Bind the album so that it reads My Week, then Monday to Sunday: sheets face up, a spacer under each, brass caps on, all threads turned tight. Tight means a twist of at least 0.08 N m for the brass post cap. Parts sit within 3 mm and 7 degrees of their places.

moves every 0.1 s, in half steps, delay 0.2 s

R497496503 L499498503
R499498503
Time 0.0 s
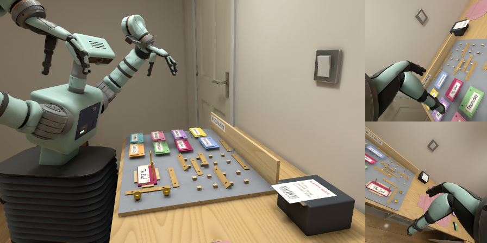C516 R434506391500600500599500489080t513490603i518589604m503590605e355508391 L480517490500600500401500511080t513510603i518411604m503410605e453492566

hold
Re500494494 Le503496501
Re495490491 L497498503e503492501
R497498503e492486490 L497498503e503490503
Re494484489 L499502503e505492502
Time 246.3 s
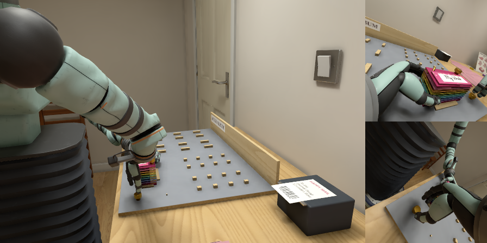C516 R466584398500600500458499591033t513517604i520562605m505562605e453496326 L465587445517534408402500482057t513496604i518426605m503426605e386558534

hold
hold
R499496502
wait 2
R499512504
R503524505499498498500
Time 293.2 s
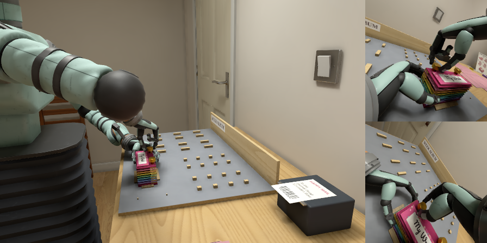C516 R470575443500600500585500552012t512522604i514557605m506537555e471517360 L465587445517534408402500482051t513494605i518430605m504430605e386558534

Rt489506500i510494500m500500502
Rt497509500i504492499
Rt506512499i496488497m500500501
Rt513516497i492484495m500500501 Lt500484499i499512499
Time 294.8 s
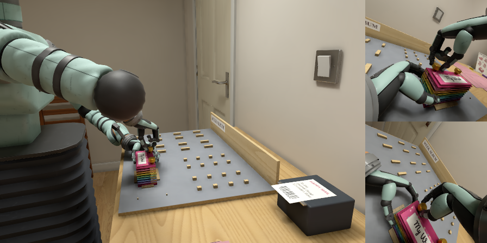C516 R470575443500600500585500553005t505526604i515551605m506537559e471517360 L465587445517534408402500482051t512494605i518430605m504430605e386558533

Rt509495501i498506500
Ri498505500
Rt502497500i499503500
R498496501i500501500
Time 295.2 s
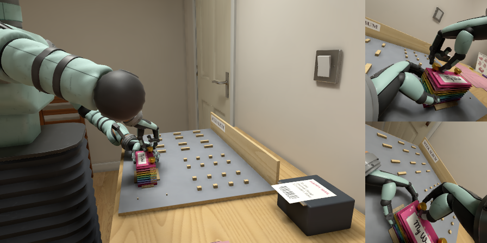C516 R470575443500600500585500552013t513522604i513557605m506537559e471517360 L465587445517534408402500482051t512494605i518430605m504430605e386558534

hold
Rt500501500
Rt500500501m500499502
Rm500499503
Rt500498500i500502500 Lt502484499m500507499
R500490494t500496500i500504500
R500480485t500497500
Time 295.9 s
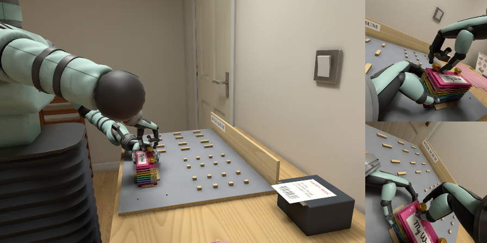C516 R470575443500600500585500552014t513521605i513558605m506536561e471517360 L465587445517534408402500482051t512494605i518430605m504430605e386558534

R503478468500498500500
R509484446500496500500
R511492432500494500500
R512496429500494500500e470460425
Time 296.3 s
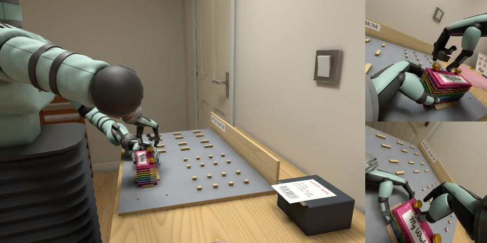C516 R471571438500600500585500553018t513518605i513561605m506536562e469512352 L465587445517534407402500482051t513494605i518430605m504430605e386558533

R510496436500496500500e470460437
R508496450500496500500
R504504472
R501514490
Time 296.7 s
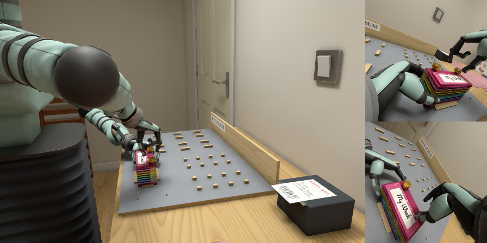C516 R474571423500600501583500556019t513518605i513561605m506536562e463504338 L465587445517534408402500482051t513494605i518430605m504430605e386558534

R498516499
R498512501
R498508501
hold
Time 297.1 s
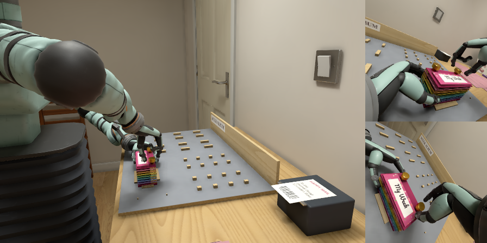C516 R474574421500600500582500557019t513518605i513561605m506536562e462506337 L465587445517534408402500482051t513494605i518430605m504430605e386558533

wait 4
R498496501
hold
hold
Rt500503500
Rt500506500i500496500
Rt500506500
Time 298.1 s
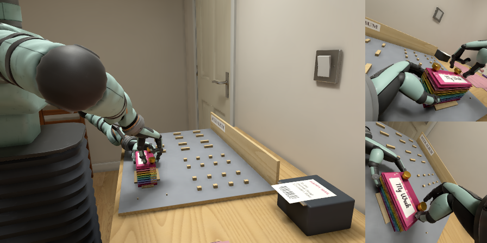C516 R474575421500600500582500557018t513518605i513561605m506536562e462506337 L465587445517534408402500482051t513494605i518430605m504430605e386558533

Rt500506500i500496500
Rt500505500i500496500
Rt500505500i500496500
Rt500500499i500496500
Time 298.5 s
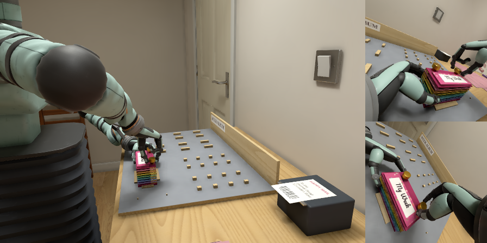C516 R474575421500600500582500557009t513525605i513557605m506536562e462506337 L465587445517534408402500482051t513494605i518430605m504430605e386558533

Rt500502499i500499500
Rt500509497i501493498m500500499
Rt501515496i502488496m500500497
Rt501518494i502485495
Rm500500497
Rm500500497
hold
Rt502516495m500500497
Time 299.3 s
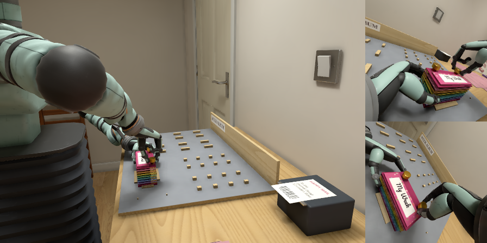C516 R474575421500600500582500557006t513527604i513554605m506537557e462507337 L465587445517534408402500482051t513494605i518430605m504430605e386558533

hold
hold
Rm500500498
hold
hold
Rm500501499
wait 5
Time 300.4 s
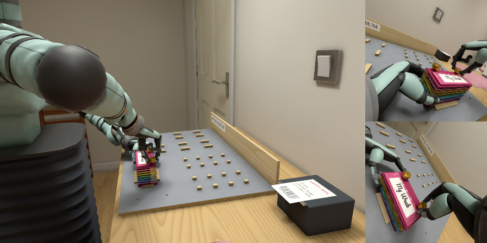C516 R474575421500600500582500557007t513526605i513555605m506537554e462507337 L465587445517534408402500482051t513494605i518430605m504430605e386558533

Rt501513496i502487496m500500501
Rt500499500i500501500m500500502
Rt500495500i501505500
Rt496496500i504504500m500500502
Rt491500500i509501500m500500502
Rt487504500i511496500
Rt489506500i509494500m500500502
Rt497509499i503492499
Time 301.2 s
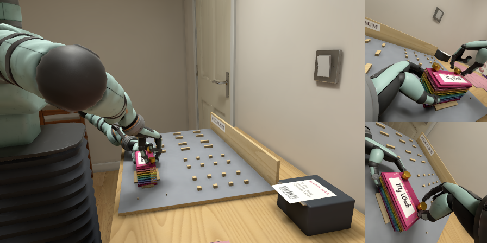C516 R474575421500600500582500557011t504524605i521557605m506537556e462506337 L465587445517534408402500482051t513494605i518430605m504430605e386558533

Rt507513498i496488497
Rt513517497i493484495m500500501
Rt515510498i494488496
hold
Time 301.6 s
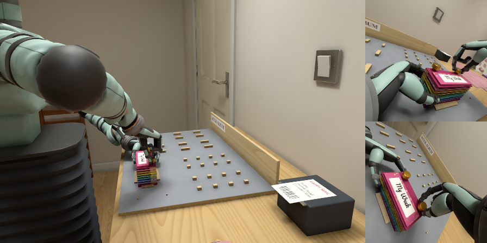C516 R474575421500600500582500557000t501532604i523549605m506537558e462506337 L465587445517534408402500482051t513494605i518430605m504430605e386558533

Rt514511497
Rt513513496i496487495
Rt512515495i495487494
Rt512516494i495486494
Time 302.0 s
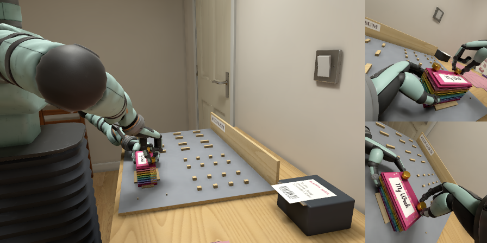C516 R475575421500600500582500557003t505529605i521551605m506537558e462506337 L465587445517534408402500482051t513494605i518430605m504430605e386558533

Ri496485493
R498498501t512518493m500500501
Ri499484494
Rt508500500i497502500
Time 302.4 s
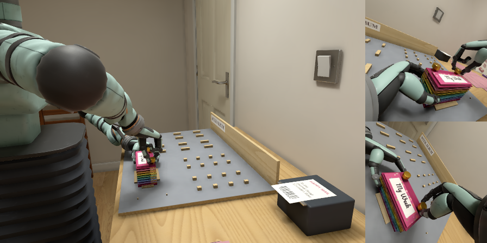C516 R474575421500600501582500557005t506527604i516552605m506537558e462507337 L465587445517534408402500482051t513494605i518430605m504430605e386558533

Rt508497500i497505500
Rt508496500i498506500
Rt502497500i501504500
Rt493499500i506501500
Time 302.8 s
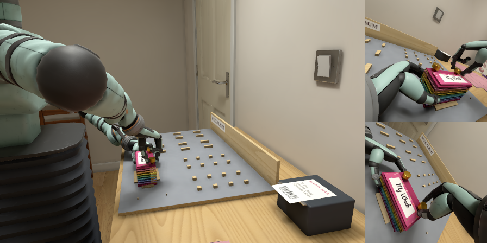C516 R474575421500600501582500557010t513524605i513557605m506537559e462507337 L465587445517534408402500482051t513494605i518430605m504430605e386558533

Rt488503500i511497500
Rt487506500i511494500
Rt493508499i506493499
Rt503511499i499489498
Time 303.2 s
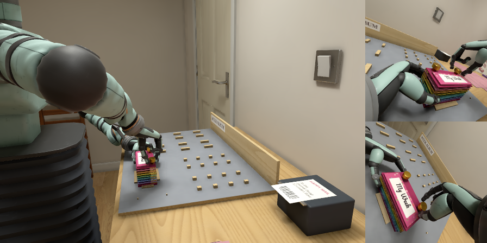C516 R474575421500600500582500557009t503525605i523556605m506537559e462507337 L465587445517534408402500482051t513494605i518430605m504430605e386558533

Rt511516498i494485496
Rt513516497i493484495
Rt514511498i494489496
Rt515511497i495489495 L498498501500500500500
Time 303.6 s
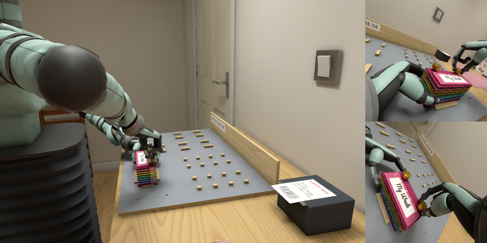C516 R474575421500600501582500557000t502532605i522549605m506537559e462507337 L465587445517534408402500482051t513494605i518430605m504430605e386558533

Rt514511496 Lt500484499i500511499m500507499
Rt514513495i496488494
Rt514514495
Rt514515494i495487494
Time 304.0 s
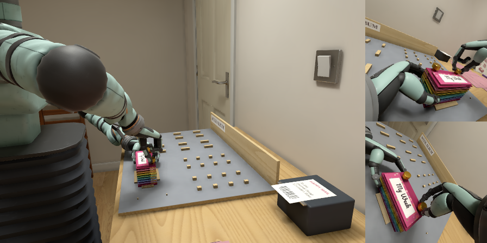C516 R474575421500600501582500557001t504530604i520550605m506537559e462507337 L465587445517534408402500482051t513494605i519430605m504430605e386558533

hold
hold
hold
Rt508513496i499490496
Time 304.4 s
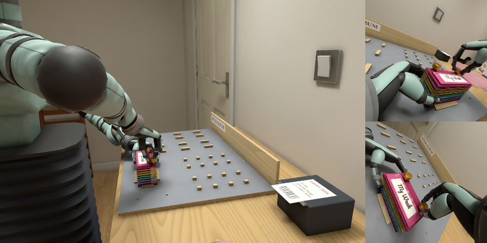C516 R474575422500600501582500558004t506527604i515552605m506537559e462507337 L465587445517534408402500482051t513494605i519430605m504430605e386558533

Rt508503499i498500499
Rt508495500i497507500
hold
hold
Rt501499500
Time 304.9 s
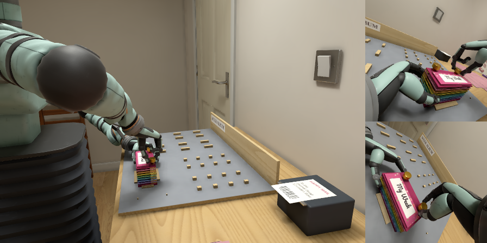C516 R474575421500600500582500557010t512524604i513556605m506537559e462507337 L465587445517534408402500482051t513494605i519430605m504430605e386558533

Rt499500500i500501500
Rt499500500i500499500
Rt499499500m500500501
Rt500498500m499500502
hold
R497492503t500495500i500503500
R497482512m500500501
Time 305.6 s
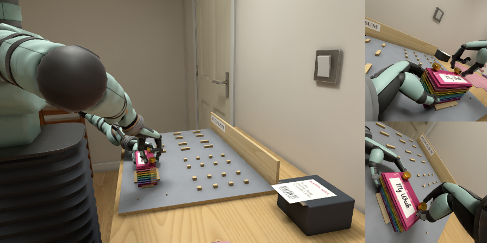C516 R474575421500600500582500557014t513521604i512558605m505537560e462507337 L465587445517534408402500482051t513494605i519430605m504430605e386558533

R494476527500504500500m500500501
R488482549500508500500
R486488565498512499500 Lt502484499
R486492571498512499500m500499501e536532583
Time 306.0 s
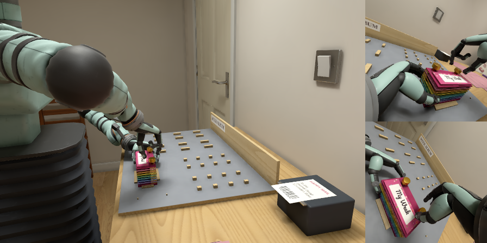C516 R473572427500600501584500555019t513517604i512561605m505537561e465508343 L465587445517534408402500482051t513494605i519430605m504430605e386558533

R485494566500512500500e529526579
R486496554501510498500e519522566
R489500537501506498500
R494510515
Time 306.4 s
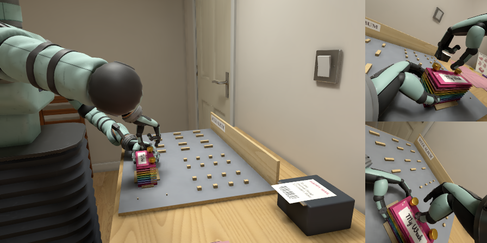C516 R471571441500600500588500547019t513517604i512561605m505536562e472514360 L465587445517534408402500482051t513494605i519430605m504430605e386558533

R498516501 L498498499
R498514499
R498508499
R498502499
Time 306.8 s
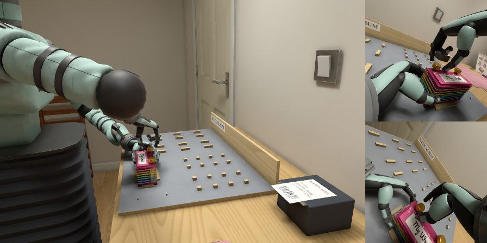C516 R470574443500600500589500546019t513517604i512561605m505536562e471517362 L465587445517534408402500482051t513494605i519430605m504430605e386558533

hold
R498498499
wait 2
Rt500502500i500499500
Rt500505500i500496500
hold
Rt500504500
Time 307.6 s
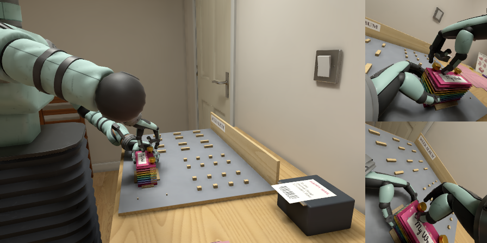C516 R470575443500600500589500546017t513519604i512560605m505536562e471518362 L465587445517534408402500482051t513494605i519430605m504430605e386558533

Rt500503500i500496500
Rt500503500
Rt500503500i500496500
Rt500503500i500496500
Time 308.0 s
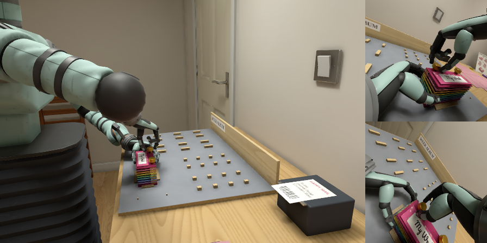C516 R470575443500600500589500546011t513523604i513557605m505536562e471518362 L465587445517534408402500482051t513494605i519430605m504430605e386558533

Rt500499500
Rt500504499i501496499
Rt501510497i502491497m500500498
Rt501516495i502486495m500500497
Ri502486495
Rm500500497
hold
Rm500500497
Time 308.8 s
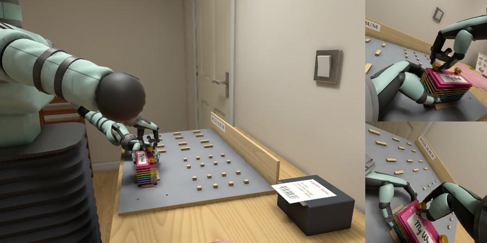C516 R470575443500600500589500546007t513525604i513553605m505536558e471518362 L465587445517534408402500482051t513494605i519430605m504430605e386558533

hold
hold
Rm500500497 Li498512499
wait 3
Rm500501499
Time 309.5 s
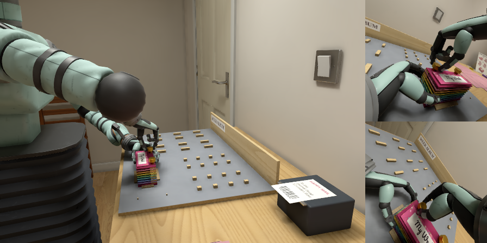C516 R470575443500600500589500546007t513525604i513553605m505537553e471518362 L465587445517534408402500482051t513494605i518430605m504430605e386558533

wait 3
Rt501510497i502490497m500500501
Rt500497500i500503500m500500502
Rt499495500i501505500m500500503
Rt495497500i505503500
Rt490501500i510499500m500500502
Rt487505500i511495500
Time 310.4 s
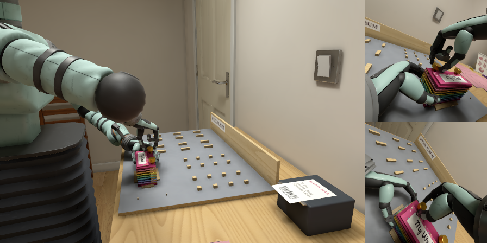C516 R470575443500600500589500546013t512522604i515557605m505537556e471518362 L465587445517534408402500482051t513494605i518430605m504430605e386558533

Rt491507500i508494500m500500502
Rt499509500i501492499
Rt508513498i495487496
Rt512516497i492484494
